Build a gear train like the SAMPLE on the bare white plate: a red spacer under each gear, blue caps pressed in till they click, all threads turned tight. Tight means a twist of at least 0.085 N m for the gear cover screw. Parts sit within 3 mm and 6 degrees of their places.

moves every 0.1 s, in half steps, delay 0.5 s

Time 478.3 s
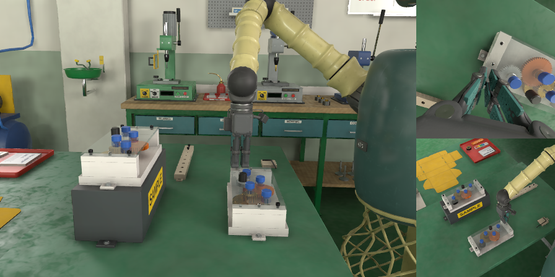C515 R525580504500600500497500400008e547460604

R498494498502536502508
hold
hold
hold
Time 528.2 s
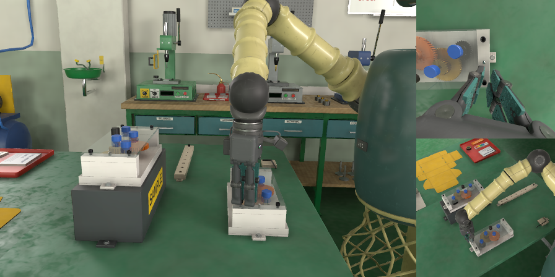C515 R522580439500600501476501403016e539470546

R493500505500396500500
R493502503500398500500
R493502503500398500500
R492500500500400500500
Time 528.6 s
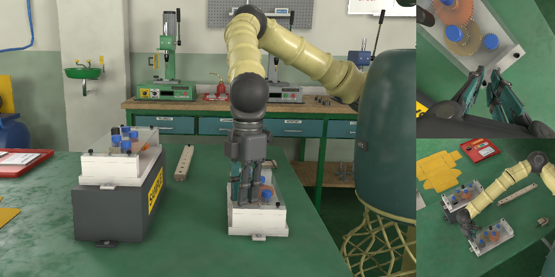C515 R522579441500600501556500417016e531481554

R492500498500400500500
R495500497500400500500
R495500495500402500500
R495500495500402500500
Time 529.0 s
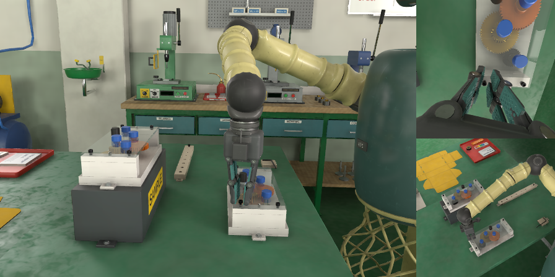C515 R521579442500600500598500482016e525491558

R495500495500400500500
R497500493500400500500
R498500491500400500500
R500500492500402500500
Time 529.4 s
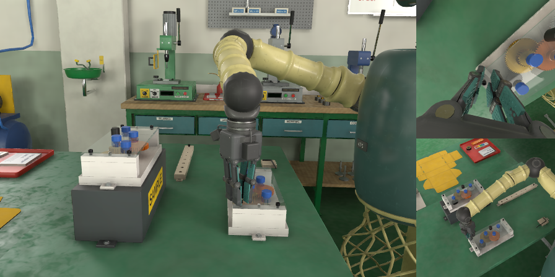C515 R519579442500600501577500564016e521502560

R502500492500402500500
R503500495500400500500
R504500493500400500500
R505500495500412500500
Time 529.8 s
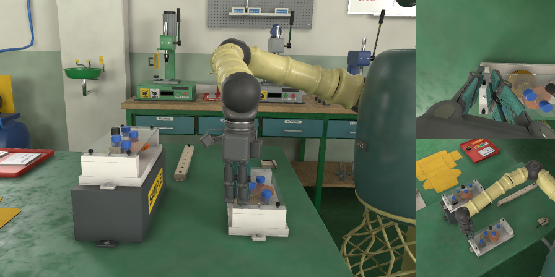C515 R518579441500600501521499598016e520507560

R505502495500428500484
R505500497500452500500
R502498498
hold
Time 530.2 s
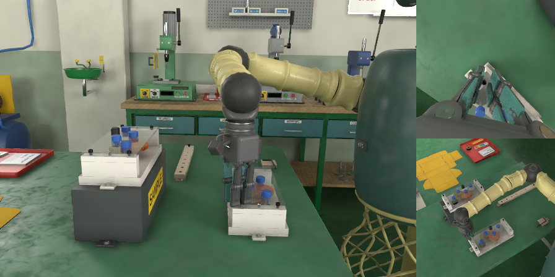C515 R518579439500600501439500579016e518514558

hold
R500498502500516500500
R497498503500542500500
R497498503500568500500
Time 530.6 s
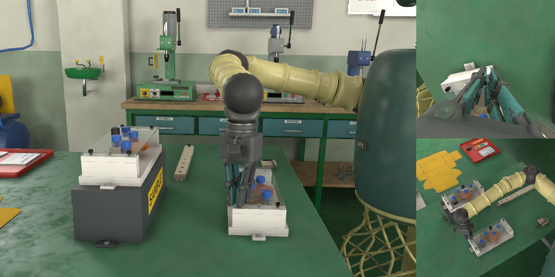C515 R519579438500600501414500552008e518516558

R495498505500588500500
R496498507500598500500
R496498507502600500500
R498498510502602500500e505478503
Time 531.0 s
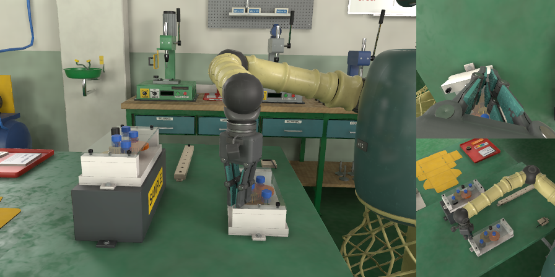C515 R519579438500600501420500560008e518516558

R500498510502602500500
R500498510502602500500
R502498509502600500500
R504498509502600500500
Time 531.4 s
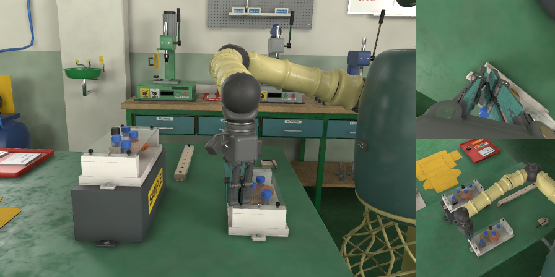C515 R518579439501600500475500597008e519512559

R505496507502602500500
R505496507502602500500
R507496506502602500500
R507496504500602500500
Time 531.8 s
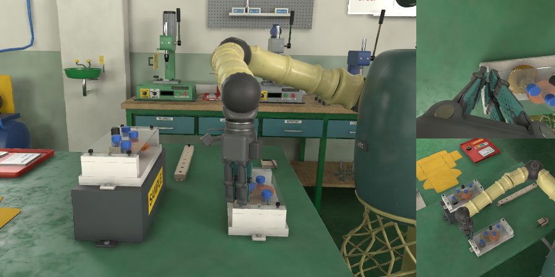C515 R518579441501600500550500586008e520506560

R507496504500600500500
R508496502502600500500
R506496499502602500500
R506496499502604500500
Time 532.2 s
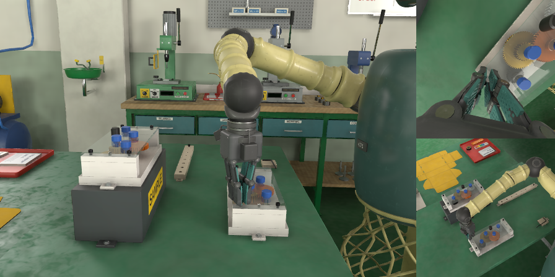C515 R520580442500600500597500526008e523499560

R505496497500606500500
R505496497500606500500
R503496495502608500500
R501494494502610500500
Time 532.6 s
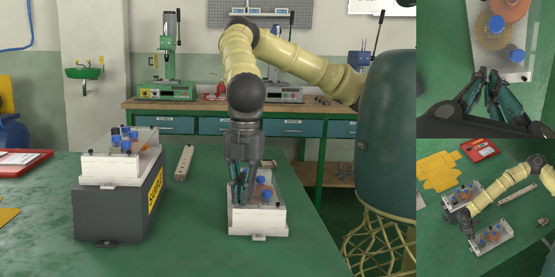C515 R521580442500600500582500443008e527488557

R499494494500610500500e543444465
R497494493500612500500
R497494495502608500500
R497494495502590502500
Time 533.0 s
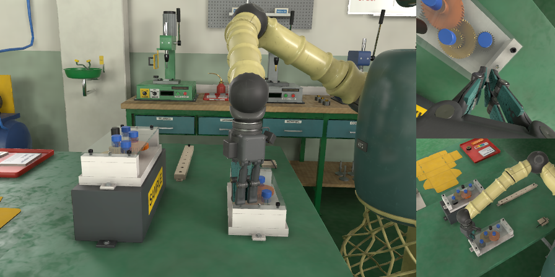C515 R522580440500600500525500403008e532480553

R497494497502566502510
R498494500500536500508
R500494500500512500500
hold
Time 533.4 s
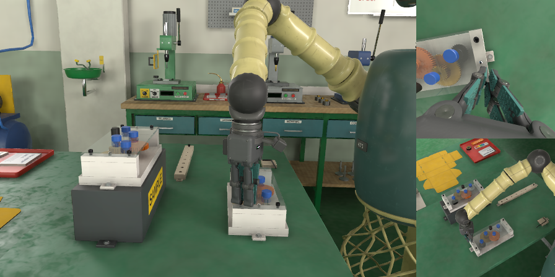C515 R522580439501600500444501417008e540470546

hold
hold
hold
R502500502500474500500
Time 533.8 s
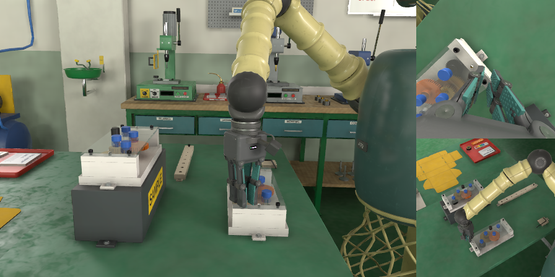C515 R521579438501600500415501447016e546464540

R503500503500444500500
R503502505500418500500
R503502507500398500500
R505500507500390500500
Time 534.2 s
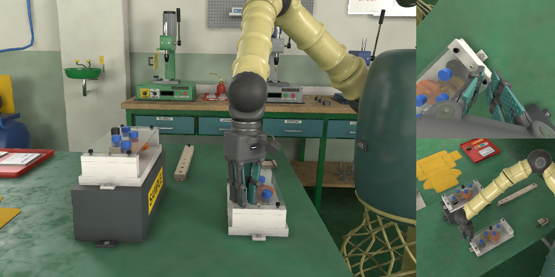C515 R521579438500600500415501447016e546463540

R502500509500390500500
R500502508500392500500
R498502508500394500500e471542528
R496502507500396500500e474540525
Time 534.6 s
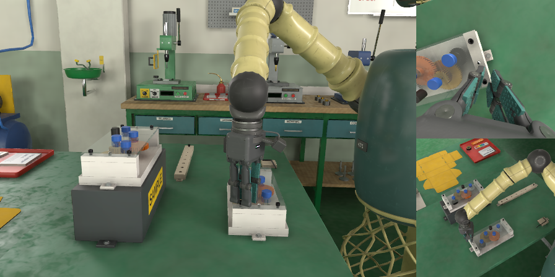C515 R522579439500600501450501413016e541468544

R497500505500396500500
R495500505500396500500
R493502505500398500500
R493502503500398500500
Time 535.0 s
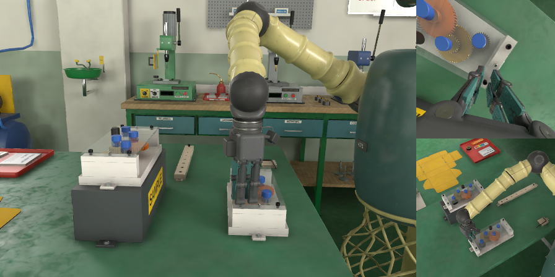C515 R522579441500600501541501409016e531481553

R494500501500398500500
R492500498500400500500
R493500496500400500500
R495502497500400500500
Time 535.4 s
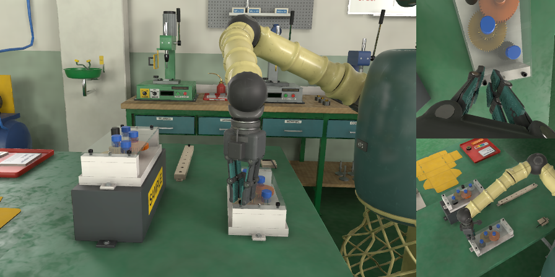C515 R521579442500600501590500457016e527488557

R495502497500400500500
R495500493500400500500
R497502493500398500500
R498500491500398500500
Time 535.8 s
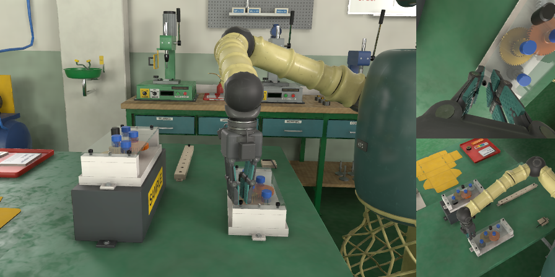C515 R519579442500600500595500533016e523498560

R500500492500400500500
R502500492500400500500
R504502493500400500500
R504500493500400500500
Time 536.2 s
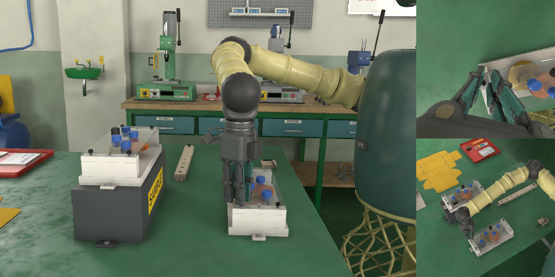C515 R518579441500600500545500589016e520505560

R505500495500406500500
R505502495500422500500
R505500497500446500484
R502498498500476500500
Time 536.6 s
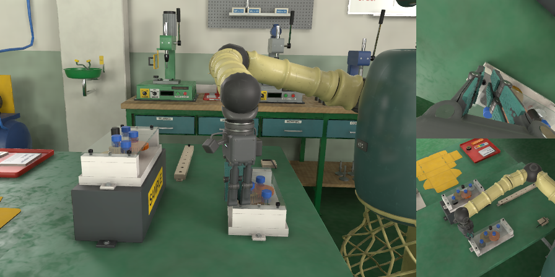C515 R518580440500600501469500595016e519511559

hold
hold
R500500500500512500500
R498500502500536500500
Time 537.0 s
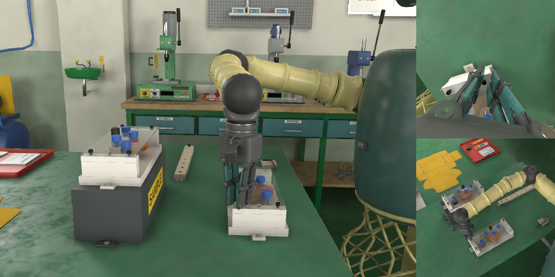C515 R519580438500600501418500557016e518516558

R495500503500562500500
R495500505500586502500e503486507
R494500507500598502500
R496500507500602500500
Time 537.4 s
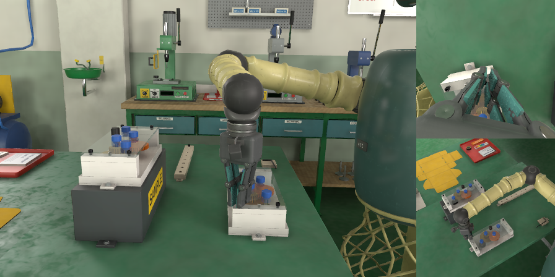C515 R519579438500600501415500553008e518516558

R496500507502602500500
R498498510502602500500
R500498510502602500500
R500498508502602500500
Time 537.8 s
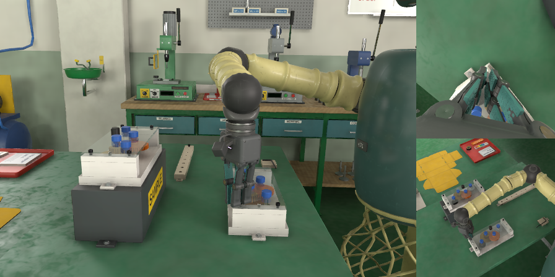C515 R518580439500600500454500589008e518514559

R502498509502602500500
R502498509500602500500
R505498507500602500500
R505498507502602500500
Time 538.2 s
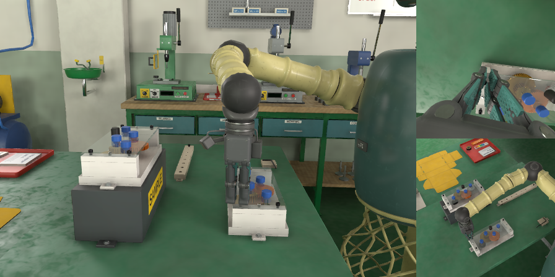C515 R518580441500600500539500592008e520507560

R505498505502602500500
R507498504502604500500
R508496502502604498500
R506496501502602498500
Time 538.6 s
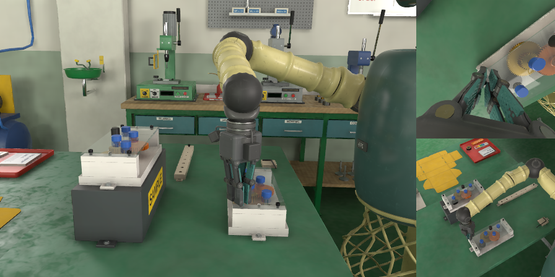C515 R519580442500600500588500547008e522502560

R506496499502604500500
R507496497502606500500
R505496497502608500500
R503496495500608500500
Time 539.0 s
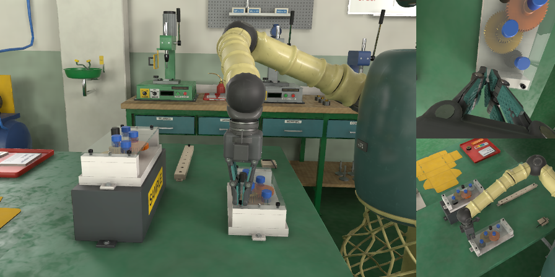C515 R521580442500600500592500462008e526491558

R501496494500608500500
R499496494502610500500
R499496494502612500500
R497496493502612502500
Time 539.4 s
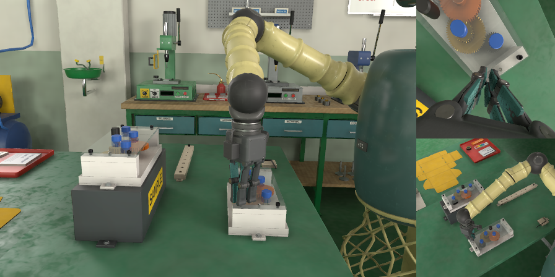C515 R522580441500600500546500411008e530484555

R495494495502596502500
R497494495500572500510
R497494497500542502508
hold
